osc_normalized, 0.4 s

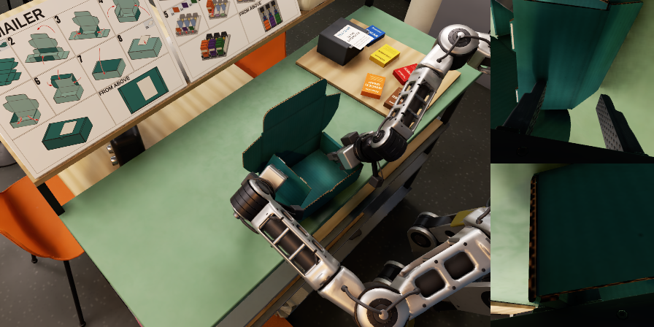R 445 124 24, 60 -10 -79, 18 98 1, 9. L 486 355 102, 24 -63 -74, 14 77 -62, 57. Base. Camera 183 797 925, 38 -44 -81, -76 -65 0

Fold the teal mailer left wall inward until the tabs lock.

[0.000, 0.000, 0.000, 0.000, 0.000, 0.000, 1.00, -0.034, -0.139, -0.158, 0.305, -0.111, 0.031, -0.05, 0.000, 0.000, 0.000]
